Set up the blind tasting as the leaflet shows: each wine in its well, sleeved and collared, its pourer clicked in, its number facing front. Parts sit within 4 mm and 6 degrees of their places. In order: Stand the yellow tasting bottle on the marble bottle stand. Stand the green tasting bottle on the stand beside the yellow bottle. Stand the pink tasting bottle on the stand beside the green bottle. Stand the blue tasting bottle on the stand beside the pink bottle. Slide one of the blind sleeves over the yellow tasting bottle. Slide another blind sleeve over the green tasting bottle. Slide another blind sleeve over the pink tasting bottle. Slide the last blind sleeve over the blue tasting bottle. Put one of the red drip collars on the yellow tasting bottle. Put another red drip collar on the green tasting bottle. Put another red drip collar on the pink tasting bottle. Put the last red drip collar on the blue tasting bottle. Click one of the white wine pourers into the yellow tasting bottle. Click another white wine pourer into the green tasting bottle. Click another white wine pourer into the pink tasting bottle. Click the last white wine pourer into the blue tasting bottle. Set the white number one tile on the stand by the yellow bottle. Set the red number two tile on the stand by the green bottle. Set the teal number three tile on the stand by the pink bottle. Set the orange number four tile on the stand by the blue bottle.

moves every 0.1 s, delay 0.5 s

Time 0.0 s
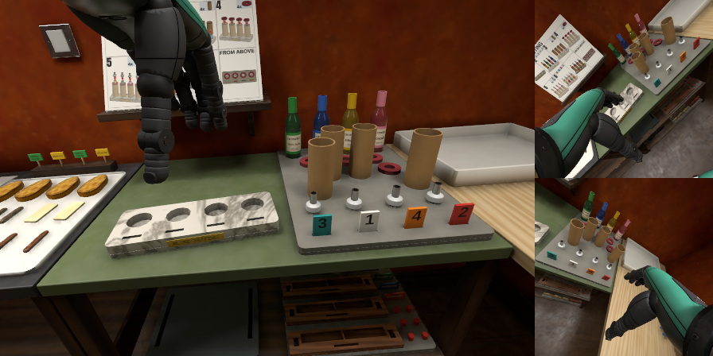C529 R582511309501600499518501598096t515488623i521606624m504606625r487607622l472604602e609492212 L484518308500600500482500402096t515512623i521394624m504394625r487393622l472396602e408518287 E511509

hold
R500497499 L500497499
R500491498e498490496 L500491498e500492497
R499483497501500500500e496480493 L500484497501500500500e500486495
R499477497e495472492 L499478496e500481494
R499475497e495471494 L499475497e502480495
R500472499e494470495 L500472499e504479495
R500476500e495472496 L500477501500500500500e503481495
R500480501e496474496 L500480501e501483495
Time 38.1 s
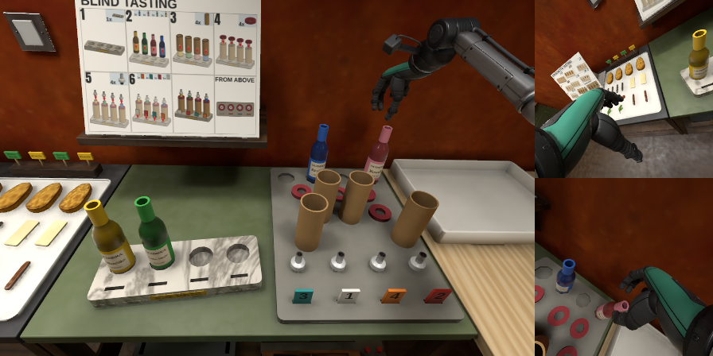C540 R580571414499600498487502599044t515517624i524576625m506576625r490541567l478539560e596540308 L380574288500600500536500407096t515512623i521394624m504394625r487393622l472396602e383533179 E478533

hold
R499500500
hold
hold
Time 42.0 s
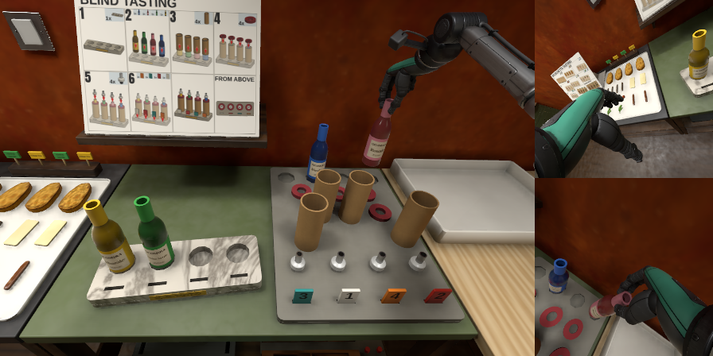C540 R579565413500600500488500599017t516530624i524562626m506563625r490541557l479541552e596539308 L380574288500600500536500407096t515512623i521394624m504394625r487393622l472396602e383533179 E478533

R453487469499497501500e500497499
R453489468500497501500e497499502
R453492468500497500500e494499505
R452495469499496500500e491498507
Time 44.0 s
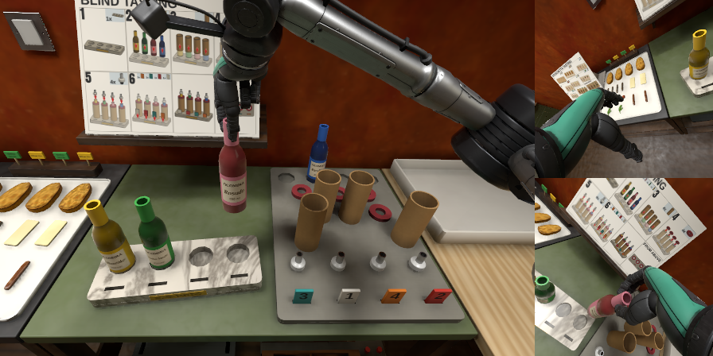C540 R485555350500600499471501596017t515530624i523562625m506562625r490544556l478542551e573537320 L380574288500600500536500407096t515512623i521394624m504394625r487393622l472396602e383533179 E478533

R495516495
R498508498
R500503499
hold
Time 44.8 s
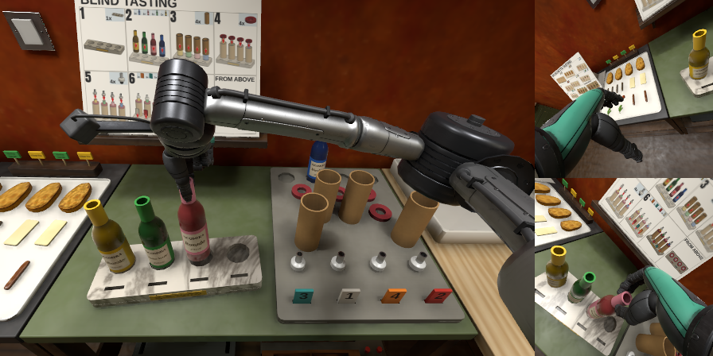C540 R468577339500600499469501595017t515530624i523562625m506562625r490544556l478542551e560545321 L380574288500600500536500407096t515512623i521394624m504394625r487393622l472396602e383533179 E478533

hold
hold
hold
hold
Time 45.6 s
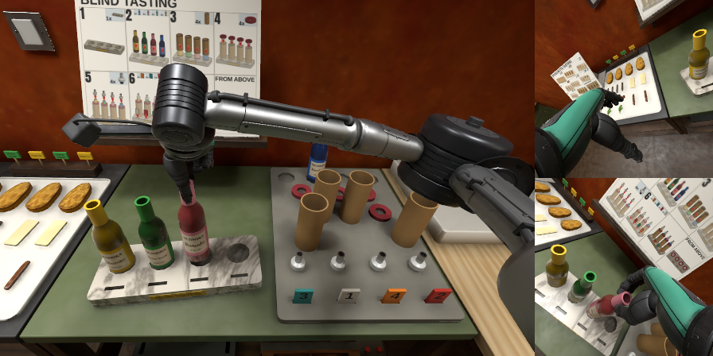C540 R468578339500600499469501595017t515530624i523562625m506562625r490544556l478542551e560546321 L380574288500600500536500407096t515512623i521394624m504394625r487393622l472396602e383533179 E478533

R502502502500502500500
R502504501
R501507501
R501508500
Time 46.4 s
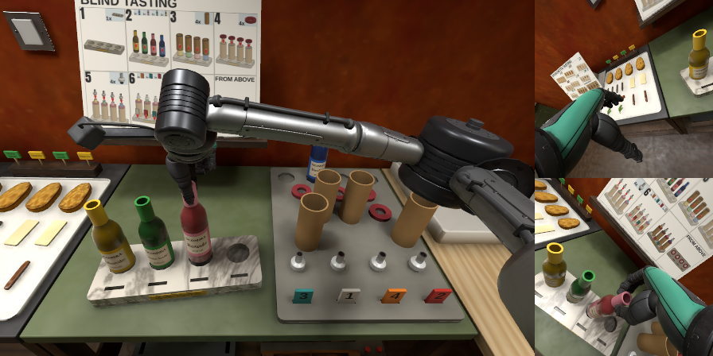C540 R469580339500600499471501596017t515530624i523562625m506562625r490544556l478542551e561547321 L380574288500600500536500407096t515512623i521394624m504394625r487393622l472396602e383533179 E478533

R499507498501500499500
Rt502518495i499490497m500491496
R500500499
hold
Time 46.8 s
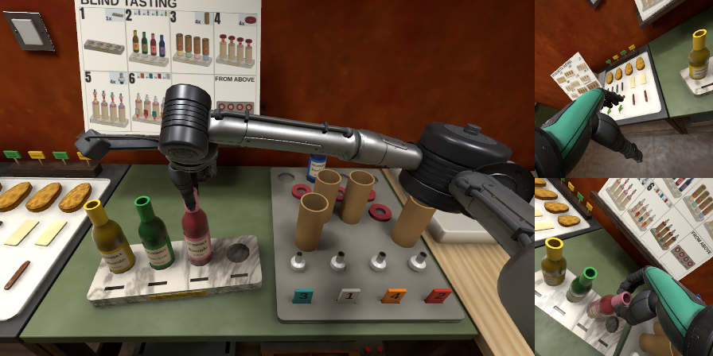C540 R468583340500600499471501596017t514530624i523562625m506562625r490544556l478542551e561548321 L380574288500600500536500407096t515512623i521394624m504394625r487393622l472396602e383533179 E478533

hold
R500500500t502514496i498492498m500493497
R500499500t500505499i499497499m500498499
Rt500499500i500501500m500501500
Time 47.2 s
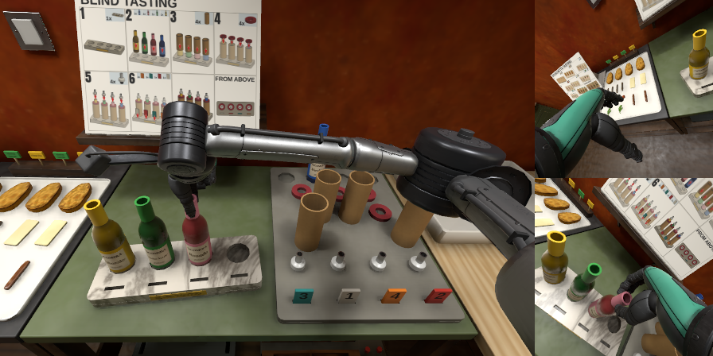C540 R468587339501600501471500596017t515530624i524561625m506562625r490544556l478542551e561550321 L380574288500600500536500407096t515512623i521394624m504394625r487393622l472396602e383533179 E478533

R501497500t500499500i500501500m500501500
R501489500t500498500i500502500m500502500
R502479500t500498500i500502500m500502500e500488502
R508471503t500495500i500507500m500505500r500499501l500499501
R518468509t500490500i500513499m500510500r500500503l500500503
R529470517500501500500m500510500r500499504l500499504
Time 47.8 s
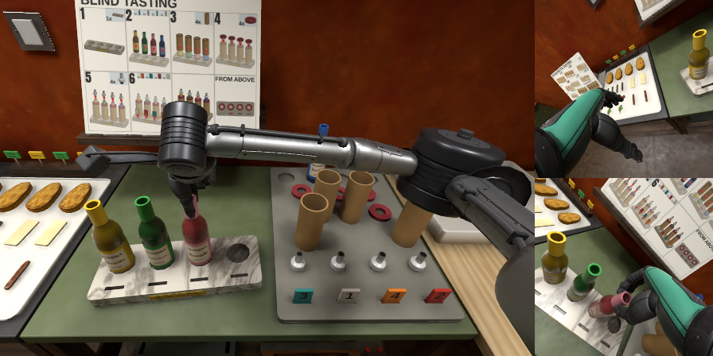C540 R468587339501600501471500596020t515528625i524563626m506564626r490544556l478542551e561550321 L380574288500600500536500407096t515512623i521394624m504394625r487393622l472396602e383533179 E478533

R538475523500502500500i499506500r500498507l501498506
R542482527500503500500l501497504
R542488530500504500500r500500503l501499502e534494490
R541492534499504500500r500500502l500500502e531494489
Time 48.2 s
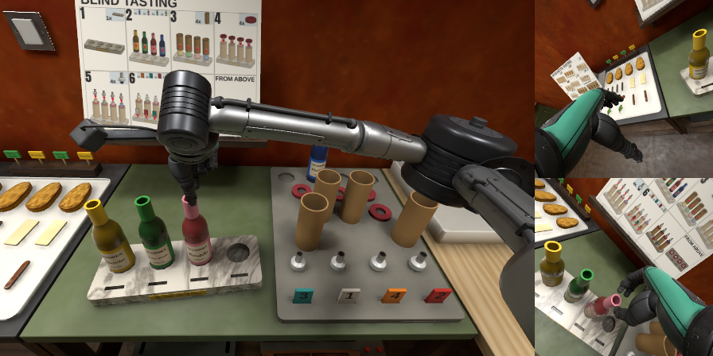C540 R471577340501600501471499596028t515525625i524568626m506568625r490543557l478542552e562546321 L380574288500600500536500407096t515512623i521394624m504394625r487393622l472396602e383533179 E478533

R540494537499504500500
R539496538500504500500
R538496538500504501500r500499501l501500501
R538494537500504501500
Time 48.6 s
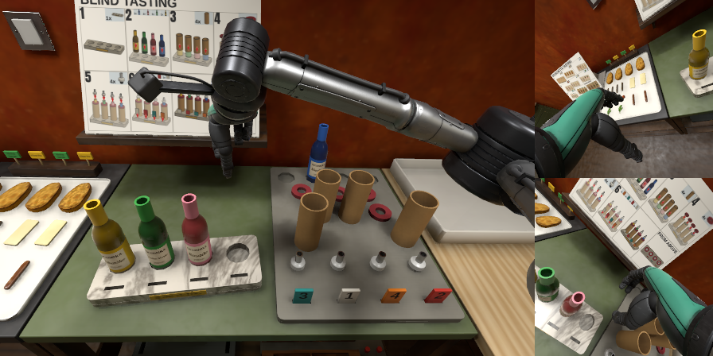C540 R486568350501600501474499597044t515517625i524577626m506576626r490541564l478539558e574542319 L380574288500600500536500407096t515512623i521394624m504394625r487393622l472396602e383533179 E478533

R539493537501504500500
R539494537501503500500
R538498538500503500500e507496496
R535503540e503498498
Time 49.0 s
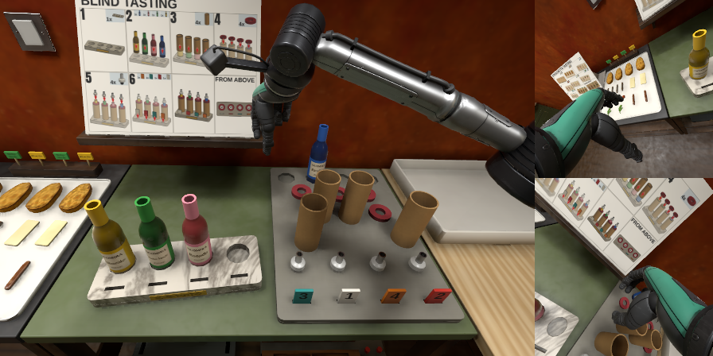C540 R503566366501600500480501598044t515517624i523576626m506576626r490541565l478540559e585541315 L380574288500600500536500407096t515512623i521394624m504394625r487393622l472396602e383533179 E478533

R533507542501502500500e499499501
R530513542
R527517543
R524520543501501500500
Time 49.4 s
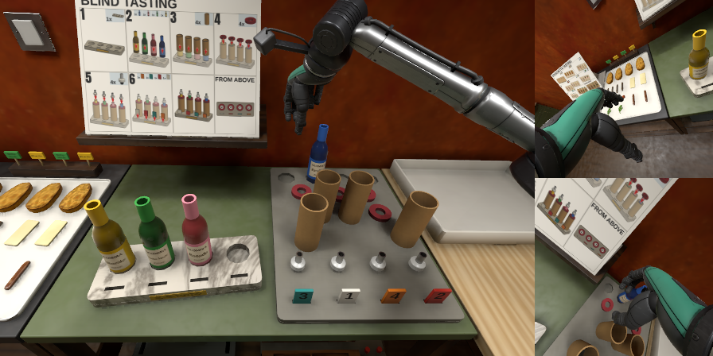C540 R519564382500600499485501599044t515517625i523576626m506576626r490540566l479539560e591541312 L380574288500600500536500407096t515512623i521394624m504394625r487393622l472396602e383533179 E478533

R522522540
R516519531
R510515520
R504508510
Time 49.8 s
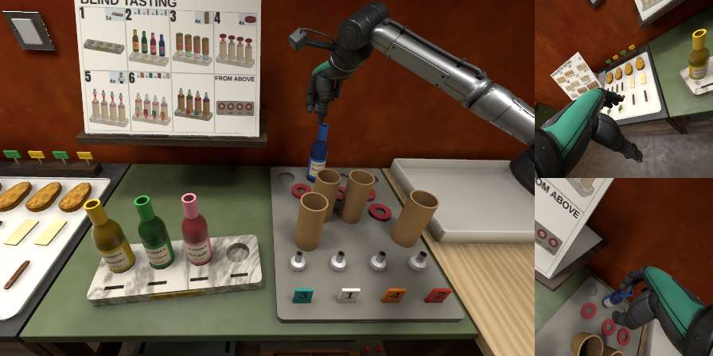C540 R533567400500600499487501599044t515517625i523576626m506576626r490540566l479539560e590540312 L380574287500600500536500407096t515512623i521394624m504394625r487393622l472396602e383533179 E478533

R500503504
hold
R500500500
hold
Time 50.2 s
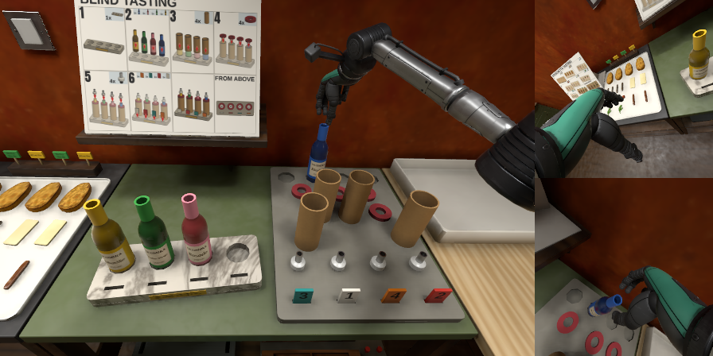C540 R542576415500600498488502599044t515517625i523576626m506576626r490540566l479539560e583542316 L380574287500600500536500407096t515512623i521394624m504394625r487393622l472396602e383533179 E478533

R500500500
R500502500
R500511499
R500520499
R500524500
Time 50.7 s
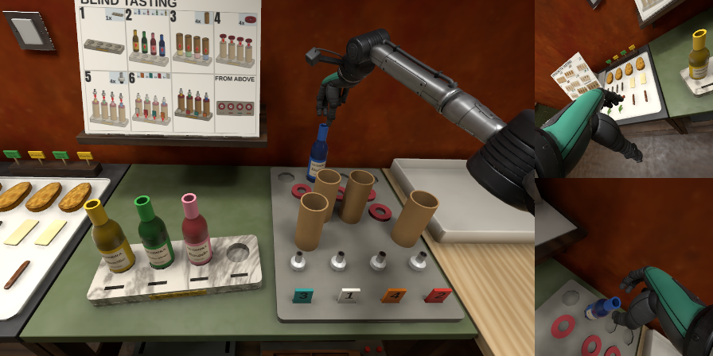C540 R542577417500600499488501599044t515517625i523576626m506576626r490540566l479539560e581542317 L380574288500600500536500407096t515512623i521394624m504394625r487393622l472396602e383533179 E478533

R500522500
R500513500
hold
hold
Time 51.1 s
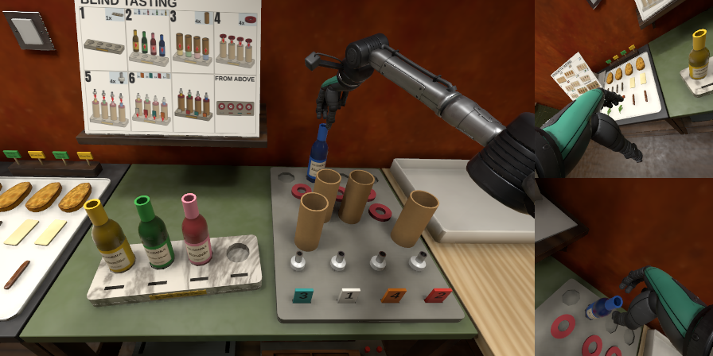C540 R542581417500600499488501599044t515517625i523576626m506576626r490540566l479539560e581543316 L380574288500600500536500407096t515512623i521394624m504394625r487393622l472396602e383533179 E478533

Rt500503500i500496500m500497500
R500500500t500509500i500491500m500491500
Rt500512500i500487500m500488500
Rt500512500i500487500m500487500
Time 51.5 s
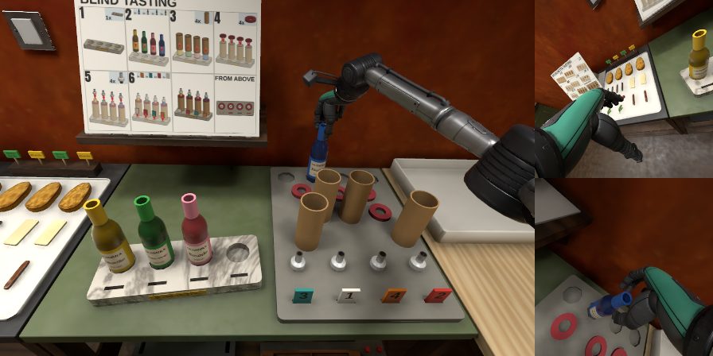C540 R542588417500600499488501599044t515517625i523576626m506576626r490540566l479539560e581547316 L380574287500600500536500407096t515512623i521394624m504394625r487393622l472396602e383533179 E478533

Rt500511500i500493500m500494500
Rt500499500i500496500m500494500
Rt501504498i500496498m500498498
Rt502511496i499492497m500494497r500500498l500500498
Rt502520494i499491497m500493496r500500497
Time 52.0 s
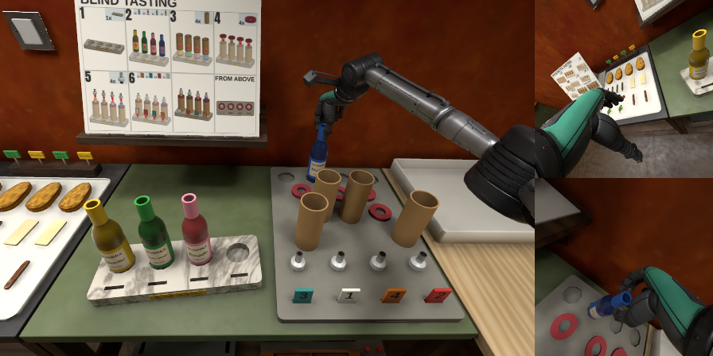C540 R542588417500600499488501599029t515524625i524568626m506569626r490540566l479539560e582547316 L380574288500600500536500407096t515512623i521394624m504394625r487393622l472396602e383533179 E478533

Rt502520494i498491497m500492497l501500497
R500498499i498490497r500500497
R500496499r500500497l501500498
R500493499l500500498
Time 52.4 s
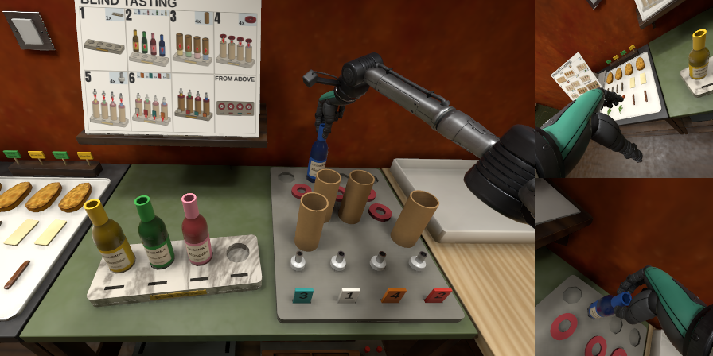C540 R542588417500600499488501599020t515527625i524562626m506562626r490540566l479539560e581547316 L380574288500600500536500407096t515512623i521394624m504394625r487393622l472396602e383533179 E478533

R497486496r500500497l500500498
R494479491
R488473483r500501497l500501498e510490496
R483471475
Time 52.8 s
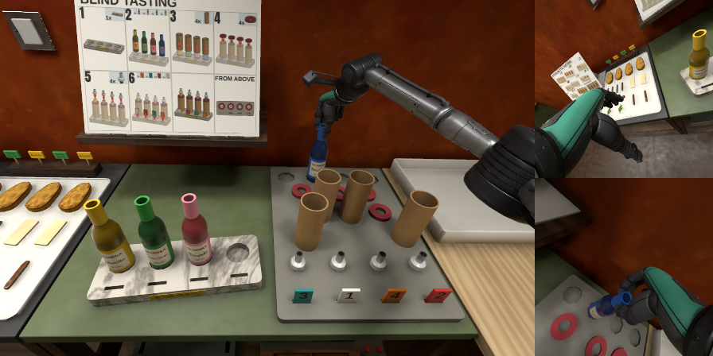C540 R542588417500600499488501599017t515529624i524562626m506562625r490540563l479539557e582547316 L380574287500600500536500407096t515512623i521394624m504394625r487393622l472396602e383533179 E478533

R477472468500499500500
R472476462r500501498l500501498
R469480458499498500500
R468484456499496500500
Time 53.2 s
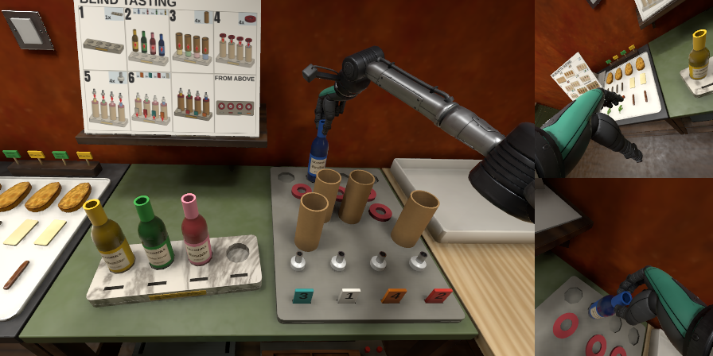C540 R541584415500600499488500599017t515529624i524562626m506562625r490540559l479540554e583545315 L380574287500600500536500407096t515512623i521394624m504394625r487393622l472396602e383533179 E478533

R468487455499495500500r499502499
R467490454499494500500e505496497
R467492453499494500500
R467492453499494500500
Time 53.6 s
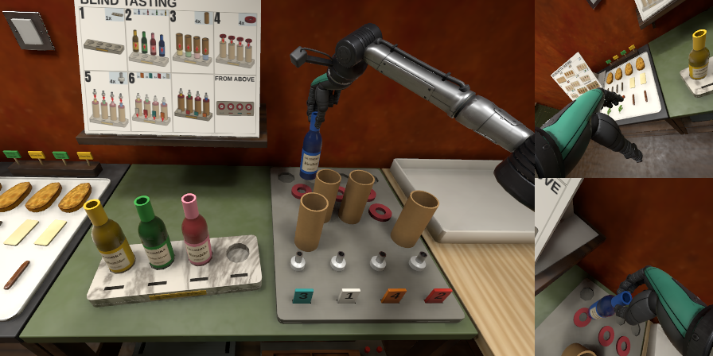C540 R532573403500600500487500599017t515529624i524562626m506562625r490541557l478541553e589543313 L380574287500600500536500407096t515512623i521394624m504394625r487393622l472396602e383533179 E478533

R466494454499494500500
R466497454499495500500
R467502455499496500500
R468507456499497500500e485501508
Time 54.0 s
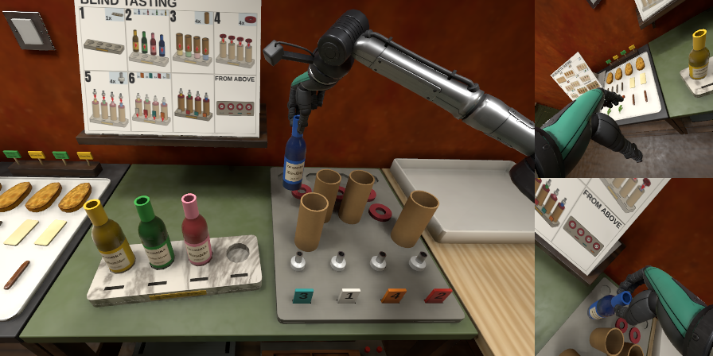C540 R519568384500600501481499598017t515529624i524562626m506562625r490543556l478541551e592542311 L380574288500600500536500407096t515512623i521394624m504394625r487393622l472396602e383533179 E478533

R471512460499498500500e487502507
R475515466499498500500
R481516473
R486515481
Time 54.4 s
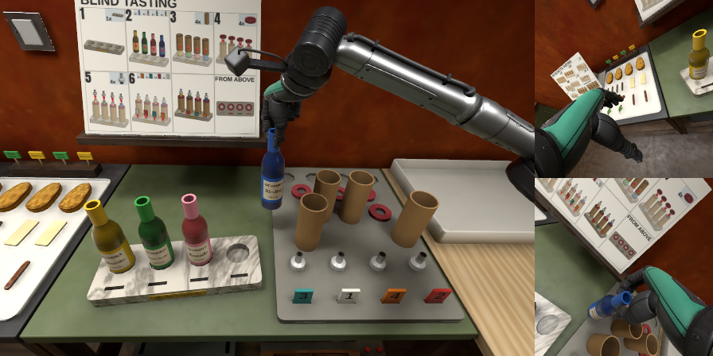C540 R505567364500600501473499596017t515529624i524562626m506562625r490543556l478541551e590542312 L380574288500600500536500407096t515512623i521394624m504394625r487393622l472396602e383533179 E478533

R492511489
R496507494
hold
R500500499
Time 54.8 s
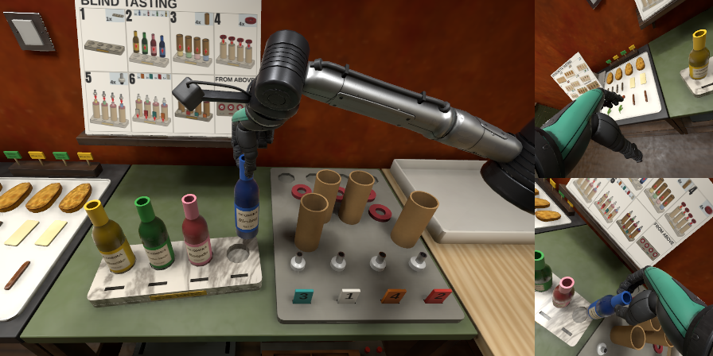C540 R492572348500600500470500595017t515529624i524562626m506562625r490543556l478541551e584543315 L380574288500600500536500407096t515512623i521394624m504394625r487393622l472396602e383533179 E478533

hold
hold
hold
hold
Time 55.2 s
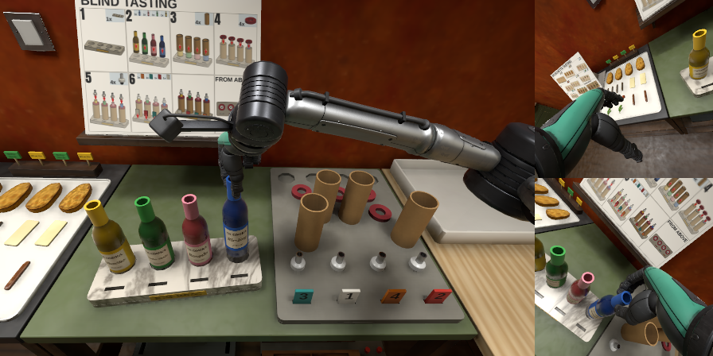C540 R488577342500600500469500595017t515529624i524562626m506562625r490543556l478541551e581546316 L380575288500600500536500407096t515512623i521394624m504394625r487393622l472396602e383533179 E478533

hold
hold
hold
hold
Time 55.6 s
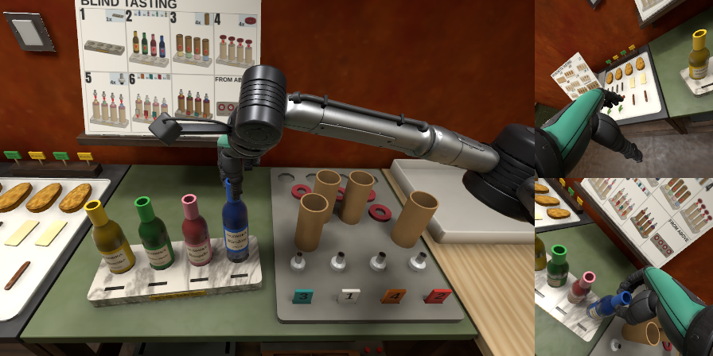C540 R488578342500600500469500595017t515530624i524562626m506562625r490543556l478541551e581546316 L380575288500600500536500407096t515512623i521394624m504394625r487393622l472396602e383533179 E478533

R500499500
R500500501
R500502502500502500500
R500503502500504500500
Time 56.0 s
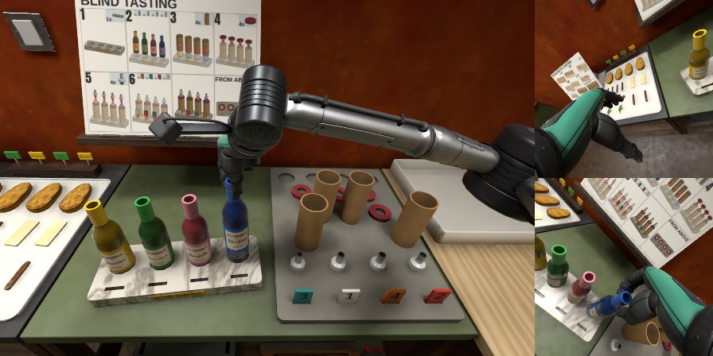C540 R488578342500600500469500595017t515529624i524562626m506562625r490543556l478541551e581546316 L380575288500600500536500407096t515512623i521394624m504394625r487393622l472396602e383533179 E478533

R500506501
R500508501
R500508501
R501507500
R501507498
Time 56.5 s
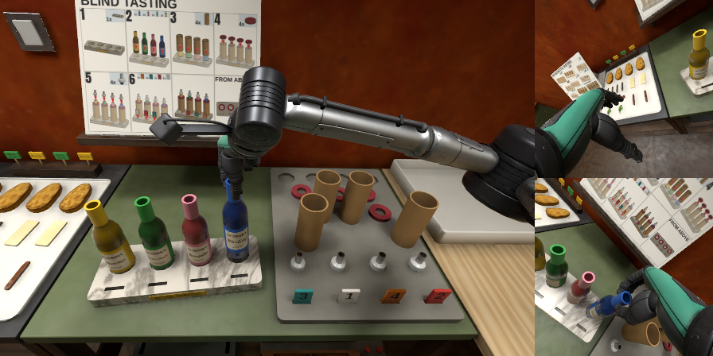C540 R488579342500600500470500595017t515530624i524562626m506562625r490543556l478541551e581546316 L380575288500600500536500407096t515512623i521394624m504394625r487393622l472396602e383533179 E478533

R501508498501500501500
R501508498
R501507497501500501500
R501503498
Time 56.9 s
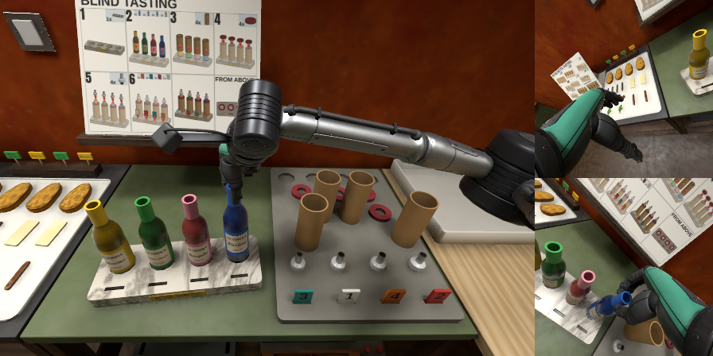C540 R488582343500600500473500596017t515529624i524562626m506562625r490543556l478541551e580548316 L380575288500600500536500407096t515512623i521394624m504394625r487393622l472396602e383533179 E478533

hold
Rt503518494i498489496m500491496
hold
R500501500t502514496i498492497m500494497
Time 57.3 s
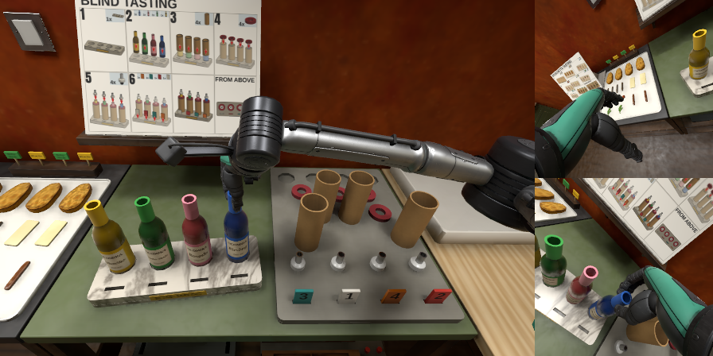C540 R488586343499600500473499596017t515529624i524562626m506562625r490543556l478541551e582550315 L380575288500600500536500407096t515512623i521394624m504394625r487393622l472396602e383533179 E478533

R500500500t500505499i499497499m500498499
Rt499500500i500501500m500501500
Rt500499500i500501500m500502500
R500498500t500498500i500502500m500502500
R500488500t500498500i500502500m500503500
R502477500t500495500i500507500m500506500r500499501l500499501e500488502
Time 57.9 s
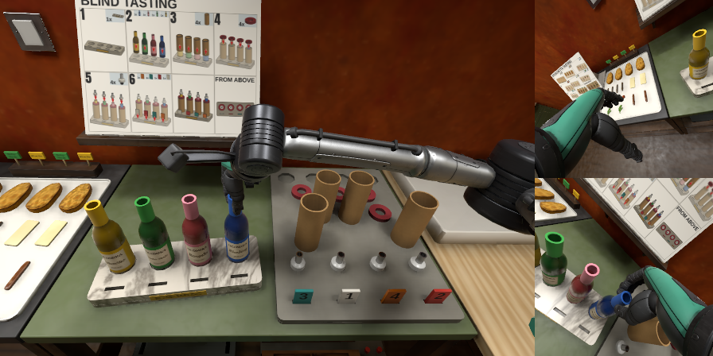C539 R489587342499600501473499596018t515529624i524562625m506562625r490543556l478541551e582550315 L380575288500600500536500407096t515512623i521394624m504394625r487393622l472396602e383533179 E478533

R512470503t500490500i500512500m500511500r500499502l500499504
R525469506500501500500t500485500i500516500m500515500r500498506l500499503
R539477511500504500500t500483500i500517500m500517500r500499504l501499506
R550489514499507499500t500483500i500516500m500517500r500499507
R554503515499508499500t500490500l501499504
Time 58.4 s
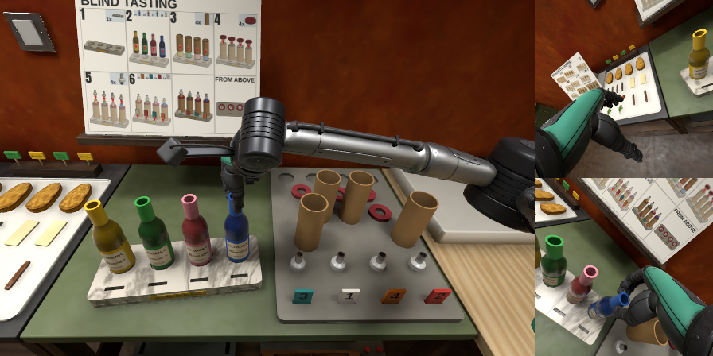C540 R489584342498600501473499596024t515526624i524565626m506565625r490543556l478541551e582550315 L380575288500600500536500407096t515512623i521394624m504394625r487393622l472396602e383533179 E478533

R552514514499508499500r500499503
R547525513499507499500r500500502
R541532511
R529531508500502500500r500500501
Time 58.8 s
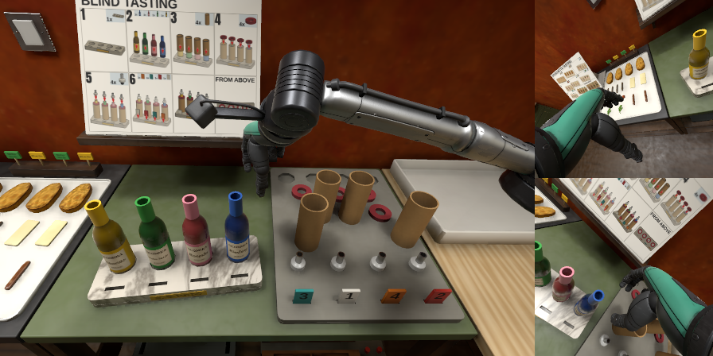C539 R501574346499600501476499597059t515509625i524584626m507583625r490541561l478540556e590544312 L380575288500600500536500407096t515512623i521394624m504394625r487393622l472396602e383533179 E478533

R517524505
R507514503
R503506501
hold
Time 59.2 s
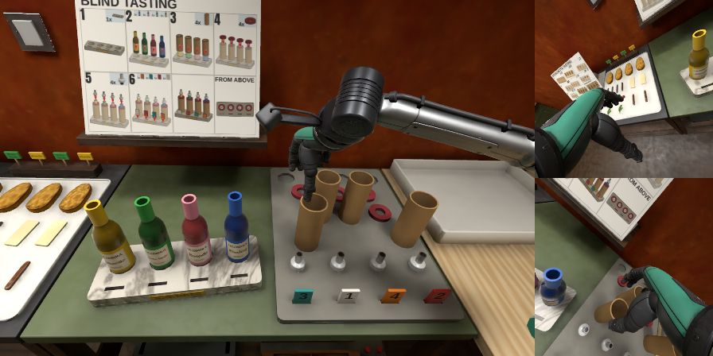C540 R522581352500600499487500599074t515502625i524591626m507591625r490540565l479539559e605543300 L380574288500600500536500407096t515512623i521394624m504394625r487393622l472396602e383533179 E478533

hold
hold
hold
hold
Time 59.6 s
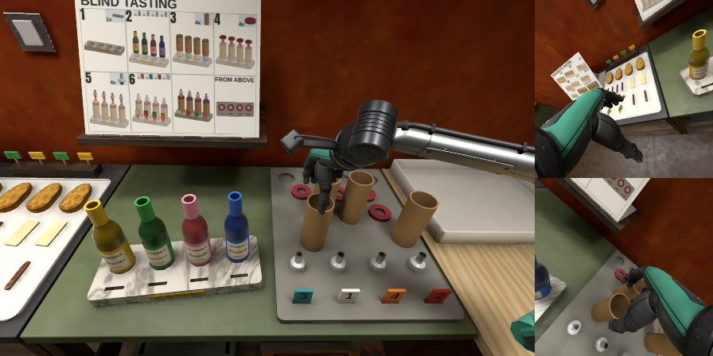C540 R529590354499600499488500599074t515502625i524591626m507592625r490540566l479539559e611543293 L380574288500600500536500407096t515512623i521394624m504394625r487393622l472396602e383533179 E478533

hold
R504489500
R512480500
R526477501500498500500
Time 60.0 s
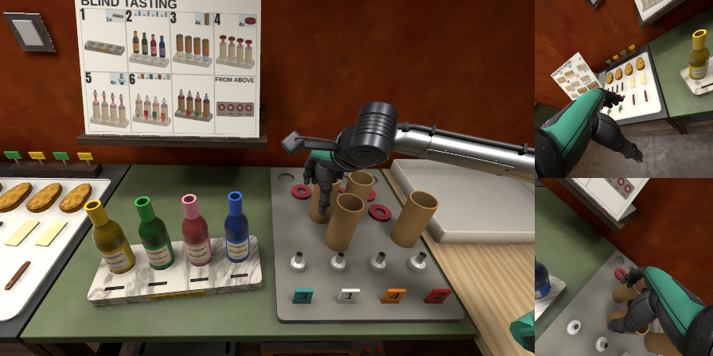C540 R529590354500600500488500599074t515502625i524591626m507592625r490540566l479539559e611543293 L380574288500600500536500407096t515512623i521394624m504394625r487393622l472396602e383533179 E478533

R538482501500497500500
R544496501500497500500
R542511501500497500500
R530519501
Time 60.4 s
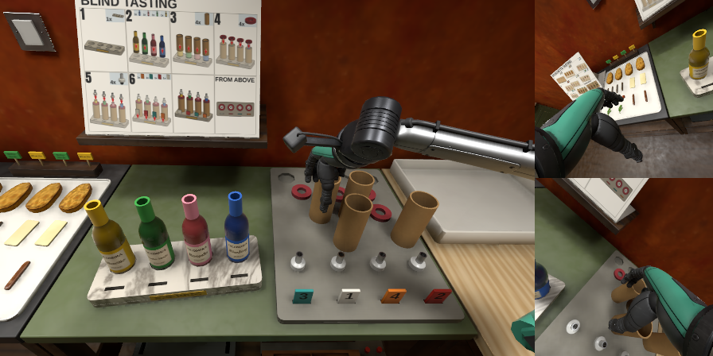C540 R530587354499600500488500599074t515502625i524591626m507592625r490540566l479539559e612542292 L380575288500600500536500407096t515512623i521394624m504394625r487393622l472396602e383533179 E478533

R516520501
R506513501
R502506500
hold
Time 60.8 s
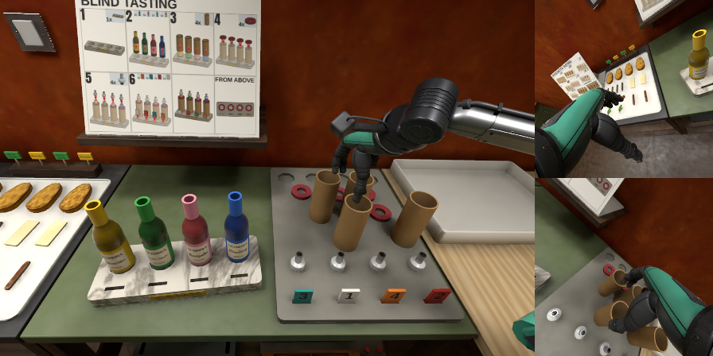C539 R546583354500600499484500599074t515502625i524591626m507592625r490540566l479539559e619536281 L380574288500600500536500407096t515512623i521394624m504394625r487393622l472396602e383533179 E478533

hold
hold
hold
R501509500
